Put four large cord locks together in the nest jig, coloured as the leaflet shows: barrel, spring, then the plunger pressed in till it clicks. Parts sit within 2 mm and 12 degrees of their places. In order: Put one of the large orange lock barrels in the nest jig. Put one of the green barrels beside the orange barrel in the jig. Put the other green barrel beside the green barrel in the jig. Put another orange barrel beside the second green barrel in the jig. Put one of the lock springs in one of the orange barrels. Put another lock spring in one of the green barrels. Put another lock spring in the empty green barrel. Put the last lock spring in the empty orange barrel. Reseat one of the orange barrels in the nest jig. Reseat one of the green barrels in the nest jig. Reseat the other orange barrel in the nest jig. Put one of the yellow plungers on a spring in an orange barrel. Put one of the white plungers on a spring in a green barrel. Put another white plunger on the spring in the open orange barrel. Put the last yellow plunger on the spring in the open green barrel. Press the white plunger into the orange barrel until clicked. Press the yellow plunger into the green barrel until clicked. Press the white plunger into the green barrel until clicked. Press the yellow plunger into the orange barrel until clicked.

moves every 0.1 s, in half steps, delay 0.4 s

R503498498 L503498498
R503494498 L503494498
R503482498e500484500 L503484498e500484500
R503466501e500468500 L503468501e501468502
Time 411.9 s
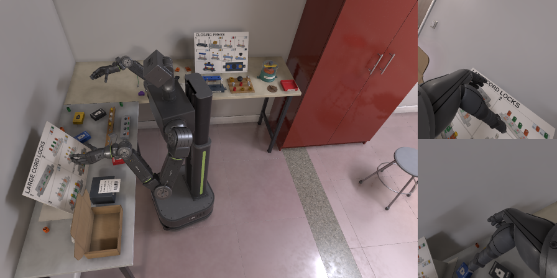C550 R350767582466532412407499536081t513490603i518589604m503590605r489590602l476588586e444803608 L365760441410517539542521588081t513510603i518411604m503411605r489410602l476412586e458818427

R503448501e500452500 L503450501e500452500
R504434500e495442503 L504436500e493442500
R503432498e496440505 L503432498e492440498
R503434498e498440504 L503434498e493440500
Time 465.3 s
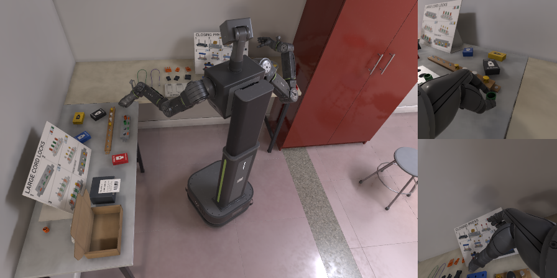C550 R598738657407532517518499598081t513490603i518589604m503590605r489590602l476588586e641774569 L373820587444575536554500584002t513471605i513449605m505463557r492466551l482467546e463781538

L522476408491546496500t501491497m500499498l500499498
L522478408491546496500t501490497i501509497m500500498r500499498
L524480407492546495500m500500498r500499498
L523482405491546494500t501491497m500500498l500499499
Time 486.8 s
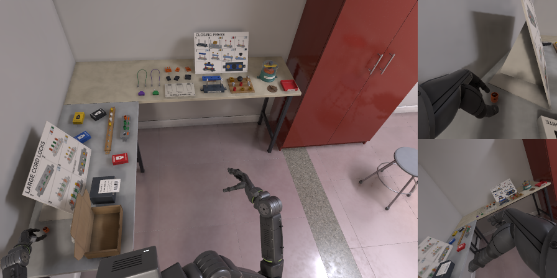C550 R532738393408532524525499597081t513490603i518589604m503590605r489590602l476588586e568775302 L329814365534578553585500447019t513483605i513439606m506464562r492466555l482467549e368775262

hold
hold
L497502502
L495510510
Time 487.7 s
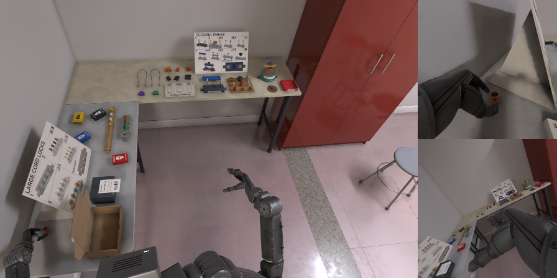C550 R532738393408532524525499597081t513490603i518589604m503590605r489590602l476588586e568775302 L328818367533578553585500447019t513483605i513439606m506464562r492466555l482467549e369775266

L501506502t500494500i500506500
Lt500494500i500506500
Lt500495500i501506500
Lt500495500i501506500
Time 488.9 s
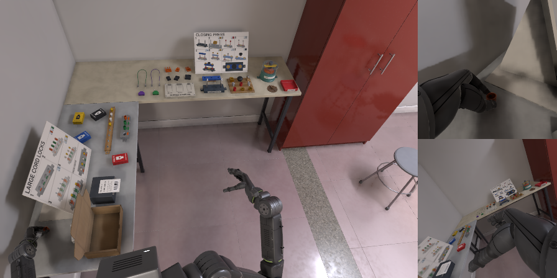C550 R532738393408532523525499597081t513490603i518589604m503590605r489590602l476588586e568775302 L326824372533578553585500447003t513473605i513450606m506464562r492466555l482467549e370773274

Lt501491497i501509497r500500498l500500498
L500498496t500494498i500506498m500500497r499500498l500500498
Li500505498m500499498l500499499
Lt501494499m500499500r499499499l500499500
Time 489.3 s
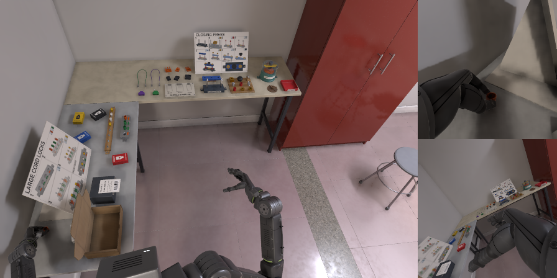C550 R532738393408532523525499597081t513490603i518589604m503590605r489590602l476588586e568775302 L326824372533578553585500447002t513472605i514451606m506464558r492466552l483467547e371773274

Lt501493499m500500501r500499500
hold
hold
hold
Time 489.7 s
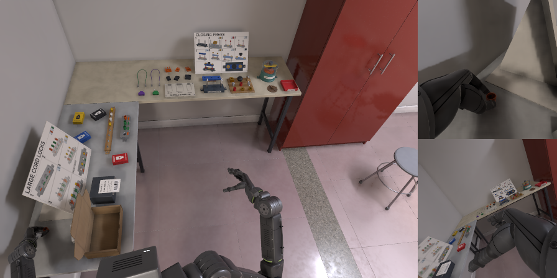C550 R532738393408532523525499597081t513490603i518589604m503590605r489590602l476588586e568775302 L326824372533578553585500447003t512472605i513451605m506463555r491466550l482466545e370773274

L501492497
L501486497
L507470493
L513454487
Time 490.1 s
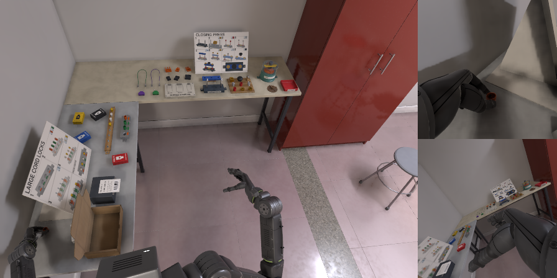C550 R532738393408532523525499597081t513490603i518589604m503590605r489590602l476588586e568775302 L326824372533578553585500447002t513472605i513450605m506463556r492465550l482466545e370773274

L524424478502498499500
L530396469503496498500
L537374465503494498500t501492497i501507498
L537364465503492498500t501491497i501508498
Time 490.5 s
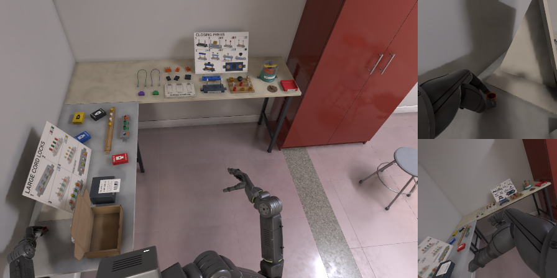C550 R532738393408532523525499597081t513490603i518589604m503590605r489590602l476588586e568775302 L327820371533578553585500447002t513472605i513450605m506463556r492465550l482466545e370774271

L535362466503492498500t501490497i502509498m500500499r500500499l500500499e476484454
L534360467505494497500i502510497m500499498r500499498
L532360468505494497500t501490497i502511497m500500498l500499498
L530358469505494497500m500500498r500499498
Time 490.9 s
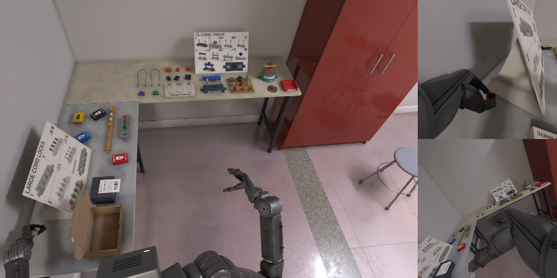C550 R532738393408532523525499597081t513490603i518589604m503590605r489590602l476588586e568775302 L332802366531577556587500450002t513471605i513450606m506463556r492465550l482466545e367775260

L530358472502494496500m500500498
L528358473503494498500e462452500
L528358473503494498500e449428494
L526360474503494498500e440406488
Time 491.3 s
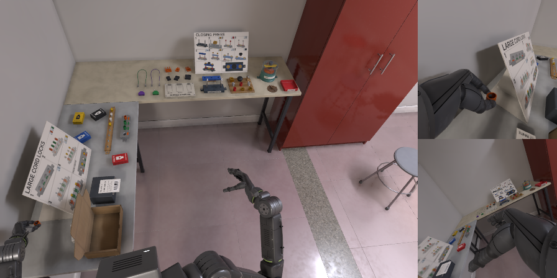C550 R532738393408532523525499597081t513490603i518589604m503590605r489590602l476588586e568774302 L337782362530575559589501454002t513471605i514451606m506463555r492464549l482466544e364772256

L521374477502496496500e443400488
L514394482e453406489
L509420487e467428492
L505442492e479450497
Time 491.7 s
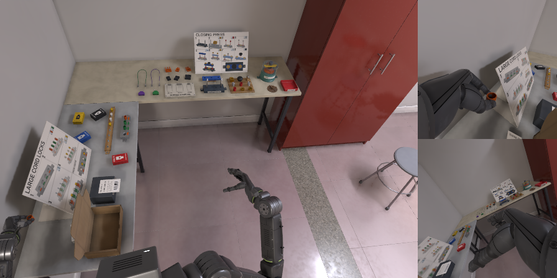C550 R532738393408532523525499597081t513490603i518589604m503590605r489590602l476588586e568774302 L342756358527574562591501458002t513471605i514451606m506463553r492464548l482465543e356761254

L501468494500500500500e489472502
Lt501492498i500507498e496486500
L501494497t501494498i500505498m500500502r500500501l500500501
Lm500500503r500501502l500501502
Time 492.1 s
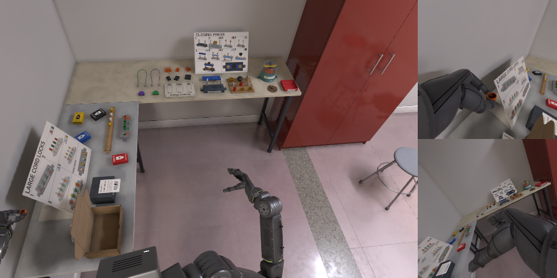C550 R532738393408532524525499597081t513490603i518589604m503590605r489590602l476588586e568774302 L344741356528573562591500459002t513471605i514451606m506463553r492464548l482465543e350748253

hold
Lm500500502
B499498500
B496490499
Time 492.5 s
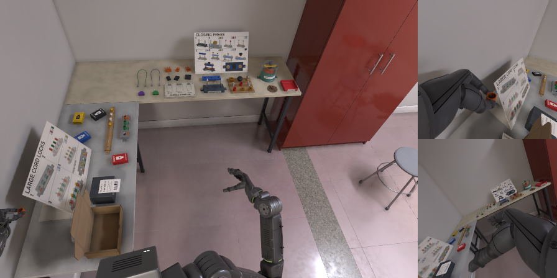C550 R532738393408532523525499597081t513490603i518589604m503590605r489590602l476588586e568774302 L344739355527573562591500460003t513472605i513451606m506463554r492464549l482465544e349747253

B492480499
B487469498
B483459498
B479450497
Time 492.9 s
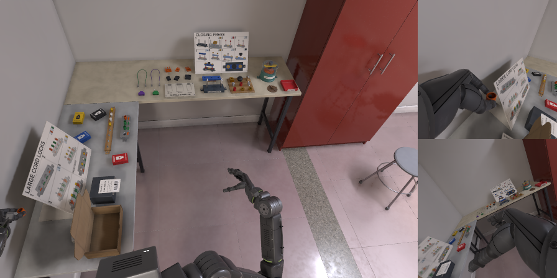C550 R532738393408533524525499597081t513490603i518589604m503590605r489590602l476588586e570774302 L344740356528573562591500459002t513472605i513451606m506463556r492465550l482466545e351747253

B476444497
B475440497
B474437497
B473436496
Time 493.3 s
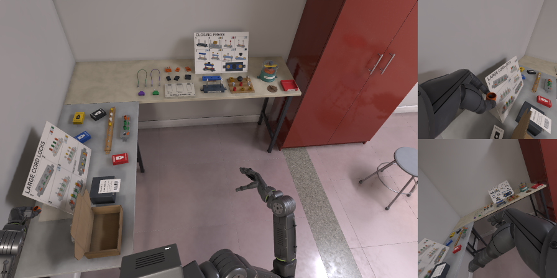C550 R551738395408532524525499597081t513490603i518589604m503590605r489590602l476588586e587774304 L363739359528573562591500459002t513472605i513451606m506463556r492465550l482466545e367747256

B473437496
B475441496
B478446497
B481453497
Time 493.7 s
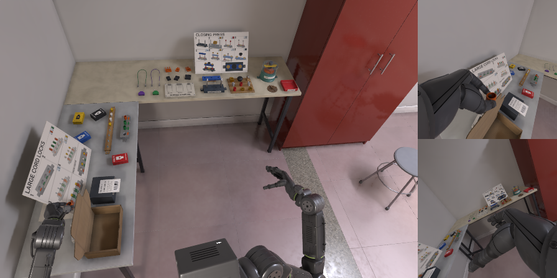C550 R580738397409532525526499597081t513490603i518589604m503590605r489590602l476588586e615774306 L391739363529573562591500458002t513472605i513451606m506463556r492465550l482466545e395747261

B484462498
B488472498
B492482499
hold
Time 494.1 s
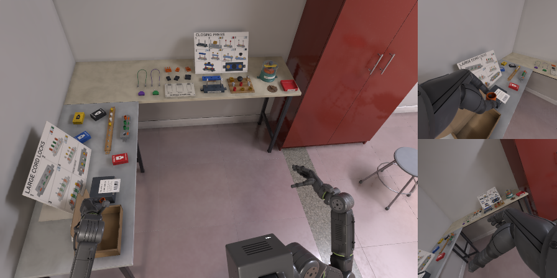C550 R607739400409532526527499596081t513490603i518589604m503590605r489590602l476588586e640774309 L418739368529573562590500457002t513472605i513451606m506463556r492465550l482466545e420747265

B502499499
B507500497
B511499495
B515498492
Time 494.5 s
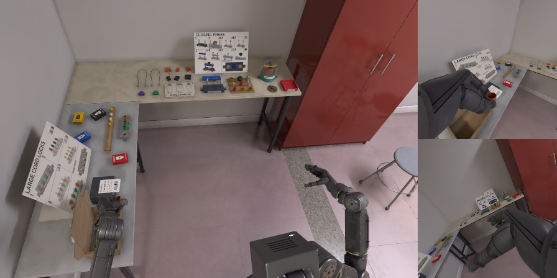C550 R616738400409532526527499596081t513490603i518589604m503590605r489590602l476588586e649774309 L427739369529573561590500457002t513472605i513451606m506463556r492465550l482466545e428747266

B520497490
B524496488
B528496486
B532495484
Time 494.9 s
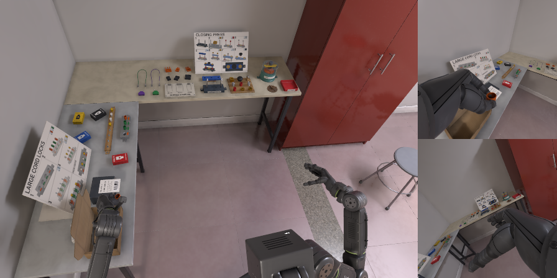C550 R615738403409532527529499596081t513490603i518589604m503590605r489590602l476588586e648774311 L426739374530573561590500456002t513472605i513451606m506463556r492465550l482466545e427747272

B536495482
B540494480
B544493478
B547492476
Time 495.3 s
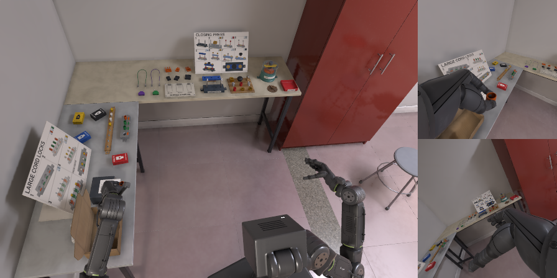C550 R617738411411532531533499595081t513490603i518589604m503590605r489590602l476588586e646774318 L427739390533573560588500452002t513472605i513451606m506463556r492465550l482466545e423747288

B550492474
B553492473
B556491472
B559491470
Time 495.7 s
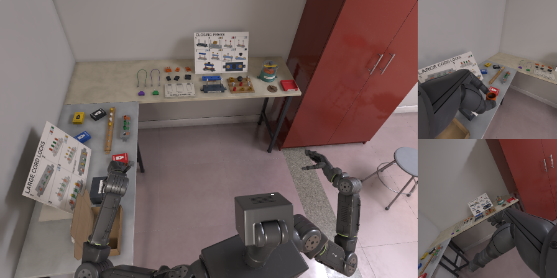C550 R620738424413532537538499592081t513490603i518589604m503590605r489590602l476588586e643774330 L429739415536573558585500447002t513472605i513451606m506463556r492465550l482466545e419747313

B561490469
B563490468
B565489467
B567489466
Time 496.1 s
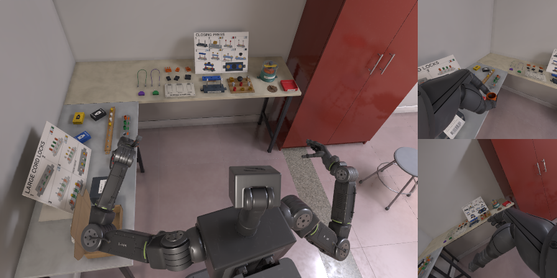C550 R625738440416532544546499589081t513490603i518589604m503590605r489590602l476588586e640774344 L433739446541573555580500440002t513472605i513451606m506463556r492465550l482466545e416747346

B568489466
Lt500494498i501506498m500500501r500500501l501500501 B569489465
B570488465
B570488465
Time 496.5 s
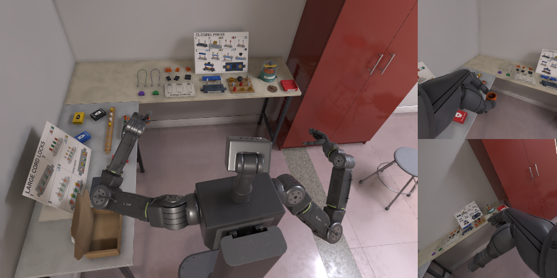C550 R632738459420532551554499584081t513490603i518589604m503590605r489590602l476588586e639774362 L442739483546573550574500433002t513472605i513451606m506463556r492465550l482466545e415747385

B570488464
B571488464
B571488464
B570489465
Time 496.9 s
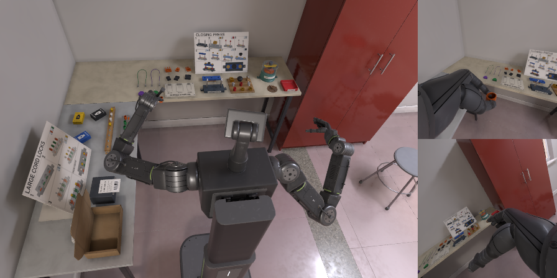C550 R642738478426532559562499578081t513490603i518589604m503590605r489590602l476588586e639774381 L455739522551573545567500426003t513472604i513451605m506463557r492465551l482466546e418747426

B568489465
B567489466
B566489467
B564489468
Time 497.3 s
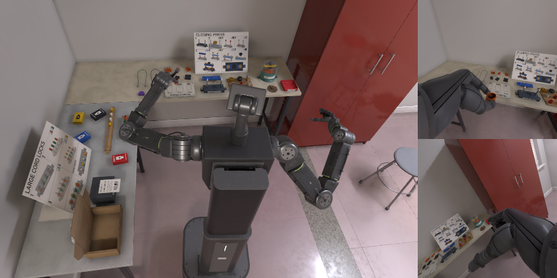C550 R653738494432532566569499572081t513490603i518589604m503590605r489590602l476588586e640774395 L471739554555573541560500420003t513472604i513451605m506463557r492465551l482466546e424747457

B562490468
B560490469
B558491471
B555491473
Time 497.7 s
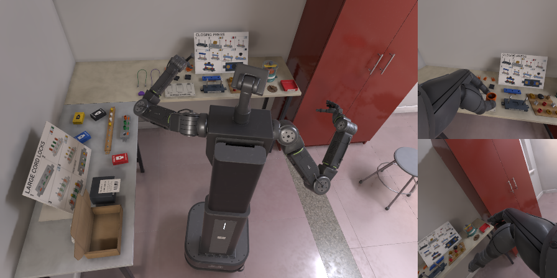C550 R667738512439532573577499564081t513490603i518589604m503590605r489590602l476588586e644774417 L493739592559573534551500414003t513472604i513451605m506463557r492465551l482466546e437747506

B552492474
B549492475
B546493476
B542494478
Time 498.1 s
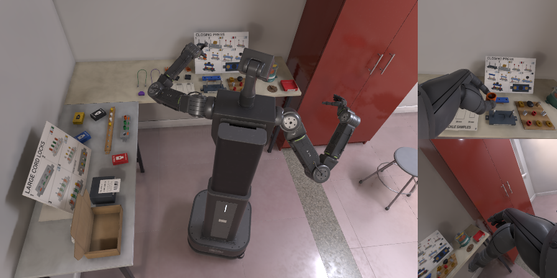C550 R680738525446532578582499558081t513490603i518589604m503590605r489590602l476588586e649774433 L513739619561573529543500410003t513472604i513451605m506463557r492465551l482466546e450747538

B538494481
B535495483
B531495485
B527496486
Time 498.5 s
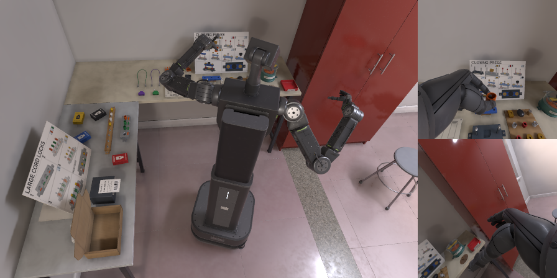C550 R691738534451532581586499552081t513490603i518589604m503590605r489590602l476588586e653774444 L531739640563573525537500407003t513472604i513451605m506463557r492465551l482466546e463747563

B522497489
B518498491
B514498493
B509498495
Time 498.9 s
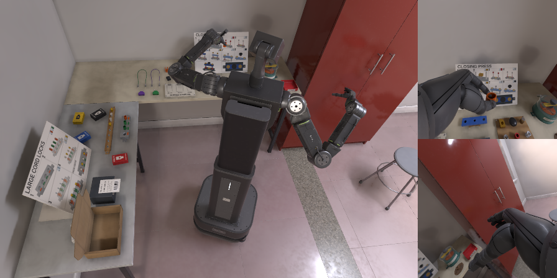C550 R699738540455532583588499548081t513490603i518589604m503590605r489590602l476588586e657774452 L544739653564573522532500405003t513472604i513451605m506463557r492465551l482466546e472747580

B505499498
hold
hold
hold
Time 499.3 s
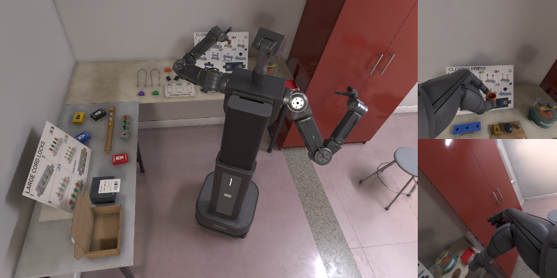C550 R702738543457532584589499546081t513490603i518589604m503590605r489590602l476588586e659774456 L550739659565573521530500405003t513472604i513451605m506463557r492465551l482466546e476747587

hold
hold
hold
L500502496
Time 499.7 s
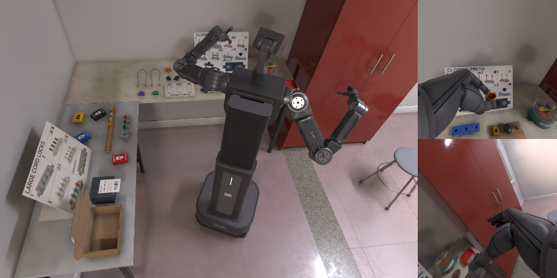C550 R702738543457532584589499546081t513490603i518589604m503590605r489590602l476588586e659774456 L550739659565573521530500405003t513472604i513451605m506463557r492465551l482466546e477747588

L500506493502502499500e502512496
L501516487501504497500e501524490
L503526482501506497500e501536483
L498538475500506496500e500546474
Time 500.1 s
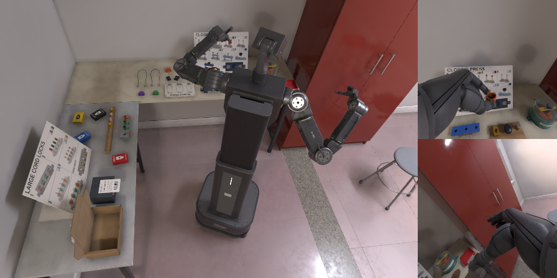C550 R703738543457532584589499546081t513490603i518589604m503590605r489590602l476588586e659774456 L550739659565573521530500405003t513472604i513451605m506463557r492465551l482466546e477747588

L491546470501506494500e494556461
L476552466503504493500e486560447
L460556463503500493500e476560435
L441558462503496493500e470556422
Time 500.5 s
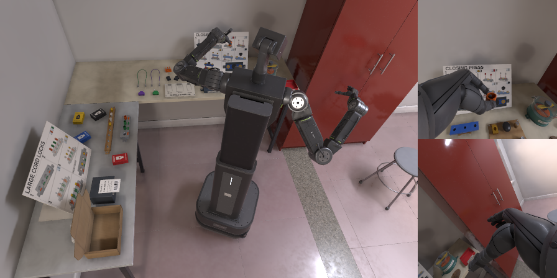C550 R703738543457532584589499546081t513490603i518589604m503590605r489590602l476588586e659774456 L551743657567572519528500404003t513472604i513451605m506463557r492465551l482466546e477751585

L424558462502490492500e462548410
L409554460502486492500t501492498i501507498m500500499e458540399
L398552458500480493500i501508498r500500499l500500499e455532391
L389548454501478494500t502490498m500500498r500500498
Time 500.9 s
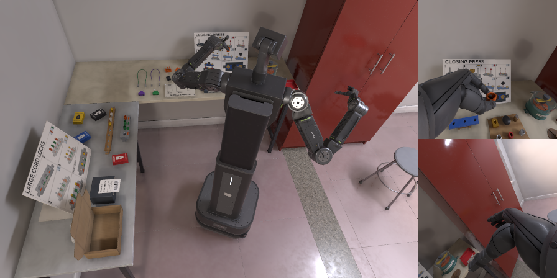C550 R703738543457532584589499546081t513490603i518589604m503590605r489590602l476588586e659774456 L545752652569569520527500404003t513472604i513451605m506463557r492465551l482466546e473761575

L379546451501474494500i502510497m500500498l500500498
L367542446504472495500m500500498r500500498e471520364
L353538439504470495500t501490497m500500498e480514355
L339532429504470495500r500499498l500499499e488506345
